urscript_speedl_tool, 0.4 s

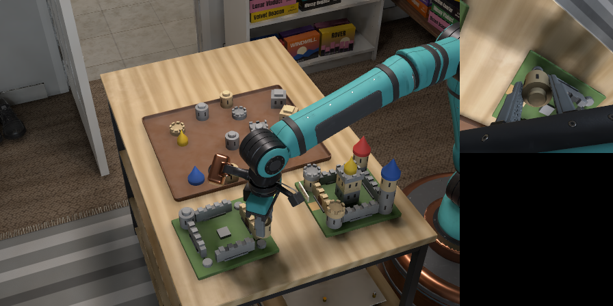R 42 1077 967, 0 100 0, -38 0 -92, 38. Camera 1165, -2 66 75, 100 4 0

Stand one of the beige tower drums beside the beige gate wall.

speedl(in_tool([-0.007, 0.003, 0.087, 0.00, 0.00, 0.00]), a=5)
rq_move(189)
